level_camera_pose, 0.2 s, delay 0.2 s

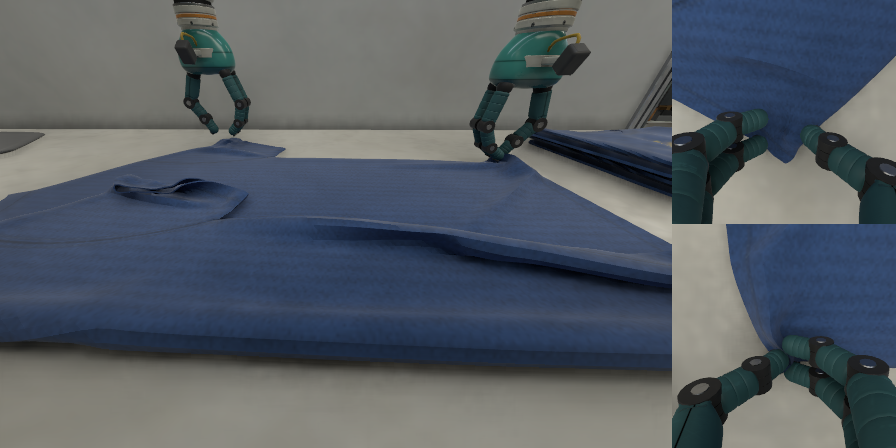R 260 103 387, 1 100 0, -100 1 0, 0, tips 0 -5 142, 12 7 144, -12 7 144. L -221 87 503, 0 100 4, -100 0 1, 25, tips 0 22 145, 12 -20 147, -12 -20 147. Base. Head 0 32. Camera 930, 0 53 85, 100 0 0
R565526347501600500400501500000t500500500i500500500m500500500 L445522376500600504400500501025t500500500i500500500m500500500 B500500500 E500500

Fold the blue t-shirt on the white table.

Rt500523486i500480490m500481490 L445522375500600503400500501037t500507501i500492500m500492500
